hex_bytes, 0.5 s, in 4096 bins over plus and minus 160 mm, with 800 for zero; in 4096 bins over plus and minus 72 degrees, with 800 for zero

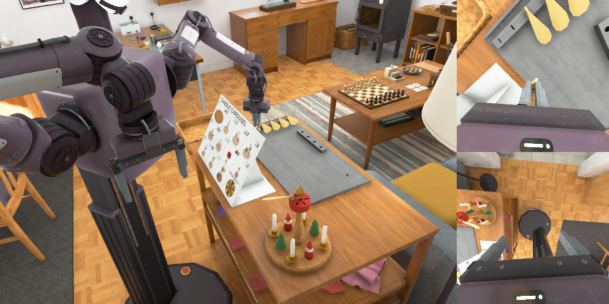R -183 409 498, 0 100 0, -85 0 -53, 110. L 65 746 1280, -1 100 0, 93 1 -37, 8. Base. Camera 1651, -5 57 82, 100 9 0

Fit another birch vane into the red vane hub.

8047FF8018008008000005F5A597488007FFA38EDC800800800
